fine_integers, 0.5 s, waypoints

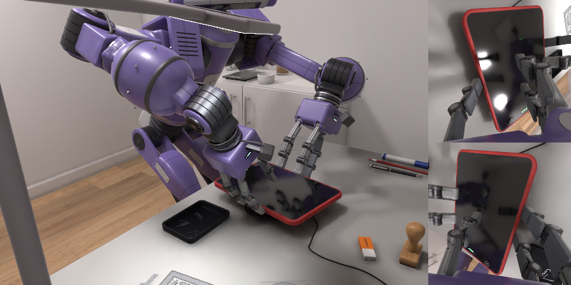R 548 -374 76, 8 54 -84, -12 -83 -54, 67. L 569 -228 74, -9 -54 -84, -12 -83 54, 68. Camera 953 -968 466, -62 70 -36, 76 65 -4
54842,-37393,7594,-25627,1905,-578,6748,56852,-22781,7429,25633,-1862,-654,6765

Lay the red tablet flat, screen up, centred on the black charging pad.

55291,-37793,4799,-25358,1983,-672,6412,57081,-24717,4709,25289,-1928,-620,6431
